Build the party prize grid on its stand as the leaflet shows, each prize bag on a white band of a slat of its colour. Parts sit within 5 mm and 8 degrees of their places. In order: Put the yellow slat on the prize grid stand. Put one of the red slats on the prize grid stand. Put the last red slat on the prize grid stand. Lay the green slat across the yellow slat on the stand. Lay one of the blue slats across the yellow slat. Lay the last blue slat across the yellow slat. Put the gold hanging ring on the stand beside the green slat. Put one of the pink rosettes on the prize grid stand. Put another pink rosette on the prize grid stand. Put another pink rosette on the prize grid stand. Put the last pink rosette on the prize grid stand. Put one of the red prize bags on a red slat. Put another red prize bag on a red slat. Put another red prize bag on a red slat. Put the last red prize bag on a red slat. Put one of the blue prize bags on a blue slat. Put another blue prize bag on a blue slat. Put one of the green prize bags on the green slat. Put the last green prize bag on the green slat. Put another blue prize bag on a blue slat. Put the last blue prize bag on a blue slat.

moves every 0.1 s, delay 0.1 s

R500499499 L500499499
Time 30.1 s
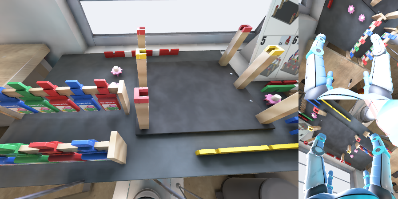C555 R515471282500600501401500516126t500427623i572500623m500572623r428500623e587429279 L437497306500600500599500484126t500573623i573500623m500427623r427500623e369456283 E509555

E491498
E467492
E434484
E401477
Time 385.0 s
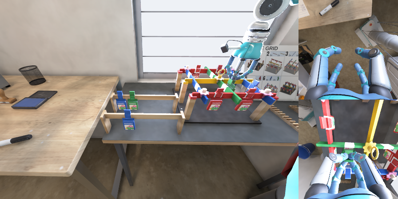C538 R587551349502600500569498572007t500490622i509500623m500511622r490500623e623453303 L402516252500600500582500557048t500531623i531500623m500469623r469500623e368454189 E468538

R495501500
R495500500
R495500501499500501500i477499484m499482489r523499484e495498505
R495501501e495500506
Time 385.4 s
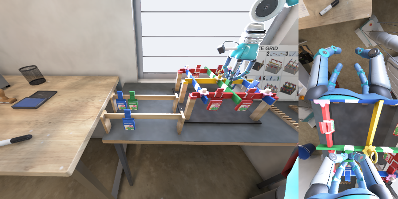C538 R585552349502600500569499572007t500490622i509500623m500511622r490500623e622454305 L402516252500600500582500557048t500531623i531500623m500469623r469500623e368454189 E468538

R495501501
R498504499
R499504500
R500504499500501500500
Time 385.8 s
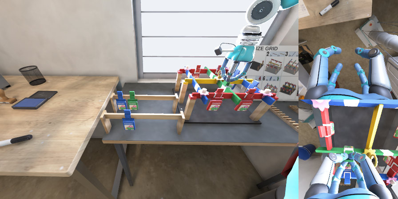C538 R583554349502600499569500572007t500490622i509500623m500511622r490500623e621455307 L402516252500600500582500557048t500531623i531500623m500469623r469500623e368454189 E468538

R501504499
R501505499
R501505500i477499484m499482489r523499484
R501504500i477499484m499482489r523499484
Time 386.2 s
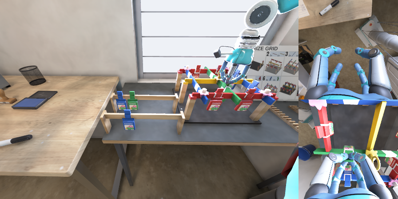C538 R584556349502600499570500572007t500490622i509500623m500511622r490500623e620456307 L402517252500600500582500557048t500531623i531500623m500469623r469500623e368454189 E468538

R501504499i477499484m499482489r523499484
R501504499i477499484m499482489r523499484
R500503500i477499484m499482489r523499484
R500499500i477499484m499482489r523499485
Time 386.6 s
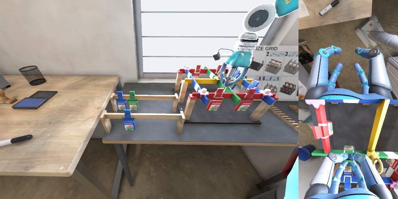C538 R584558349502600499570500572007t500490622i509500623m500511622r491500623e620457308 L402517252500600500582500557048t500531623i531500623m500469623r469500623e368454189 E468538

Ri477499485m499482489r523499485
Ri477499485m499482489r523499485
Ri477499485m499482489r523499485
Ri477499484m499482489r523499484
Ri477499484m499482489r523499484
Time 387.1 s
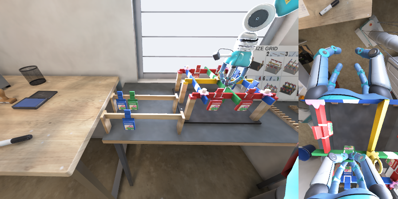C538 R584558349502600499569500572008t500490622i509500623m500511622r490500623e620457308 L402516252500600500582500557048t500531623i531500623m500469623r469500623e368454189 E468538

Rt500513492i478499485m499483489r522499485
Rt500506497i489499494m499491496r511499494
R501500499t500499500i500500501m500500501r500500501
Rt500498500i502500500m500502500r499500500
R501500499t500498499i502500499m500503499r498500499
Rt500497499i503500499m500504499r497500499
Rt500491500i511500499m500510500r489500499
Rt500489501i513500500m500512501r488500500
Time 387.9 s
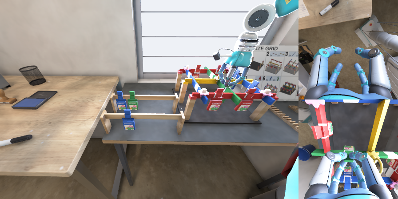C538 R584558349502600499569500572015t500486622i512500623m500515622r487500623e620457308 L402516252500600500582500557048t500531623i531500623m500469623r469500623e368454189 E468538

R500498500t500493501i509500500m500507501r491500500
Ri504500501m500501501r497500501
hold
Rr501500500
Rt500497500i503500500m500503500r497500500
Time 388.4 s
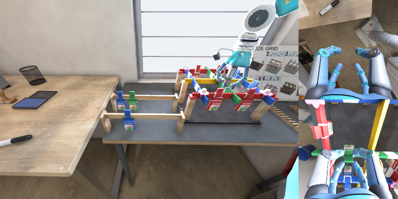C538 R584558349502600499569500572031t500477623i523500623m500522623r478500623e620457308 L402516252500600500582500557048t500531623i531500623m500469623r469500623e368454189 E468538

R500492499t500492500i508500500m500509500r491500500
R500483499t500492500
R493476499500503500500
R483474499500507500500
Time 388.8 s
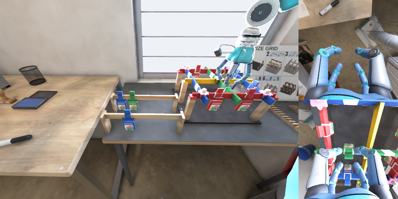C538 R583553349502600499570499572046t500470623i529500624m500529623r470500623e621455307 L402516252500600500582500557048t500531623i531500623m500469623r469500623e368454189 E468538

R467483500500515500500
R451496500500522499500
R442502500500526499500
R440503499500527500500
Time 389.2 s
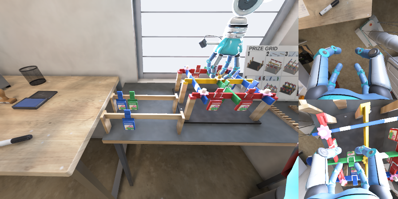C538 R566548350502600499586499552048t500469623i531500624m500531623r469500624e617455311 L402516252500600500582500557048t500531623i531500623m500469623r469500623e368454189 E468538

R441503499500527500500e463510529
R442504499500527500500e458509528
R442503500500527500500
R442503500501527500500
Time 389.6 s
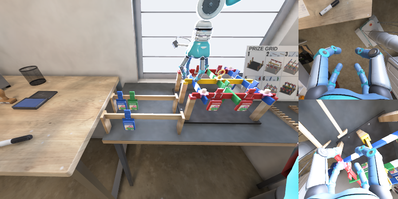C538 R540551350501600499599499514048t500469623i531500624m500531623r469500624e601461324 L402517252500600500582500557048t500531623i531500623m500469623r469500623e368454189 E468538

R442503500501527500500
R442503500500526500500
R442503500500526500500
R441503500500527500500
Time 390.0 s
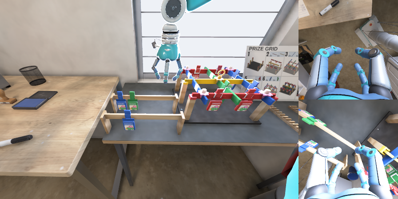C538 R515552350501600499597499475048t500469623i531500624m500531623r469500624e580466332 L402517252500600500582500557048t500531623i531500623m500469623r469500623e368454189 E468538

R442503499501527500500
R443503499501526500500
R450506499500523500500e452510495
R460510500500518501500
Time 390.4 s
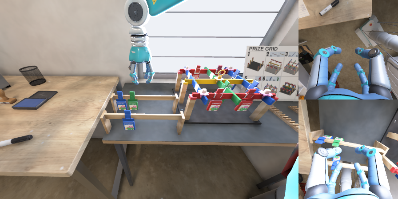C538 R489554350501600499580499440048t500469623i531500624m500531623r469500624e557472334 L402517252500600500582500557048t500531623i531500623m500469623r469500623e368454189 E468538

R475513500501511501500
R491514499501505500500
R499510500
R500504500
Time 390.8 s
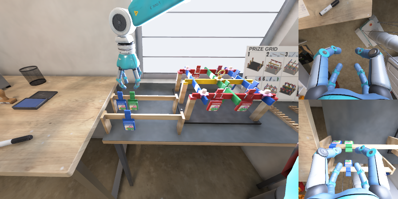C538 R480561350501600500570500429048t500469623i531500624m500531623r469500624e545477332 L402517252500600500582500557048t500531623i531500623m500469623r469500623e368454189 E468538

hold
hold
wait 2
R501501499t500502500i497500500m500498500r503500500
R502504499t500504500i494500500m500495500r506500500
